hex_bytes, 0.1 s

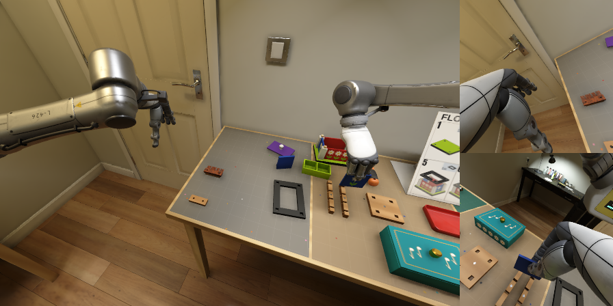R 382 411 374, 21 98 -4, -14 -1 -99, 0, tips 17 42 135, 17 59 136, 7 47 74, -11 45 66. L -203 327 479, 0 100 0, -7 0 -100, 104, tips 9 10 133, 25 -112 135, 7 -113 135, -11 -113 131. Camera 566, 0 66 75, 100 0 0

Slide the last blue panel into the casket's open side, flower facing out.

87A7298198387FB6B6FEE800800800800800800800800800800800800800800800800800800000800800800800800800800800800800800800
